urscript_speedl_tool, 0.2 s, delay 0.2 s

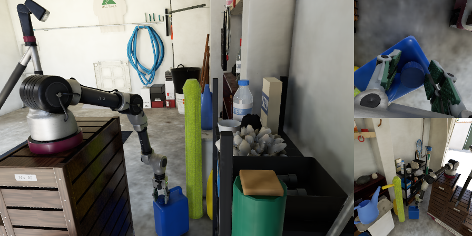R -136 907 1217, -1 100 -2, -96 0 27, 56. Camera 1208, -1 31 95, 100 5 0

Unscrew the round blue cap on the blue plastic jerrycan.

speedl(in_tool([-0.005, 0.028, 0.003, -0.02, 0.02, 1.99]), a=5)
rq_move(127)
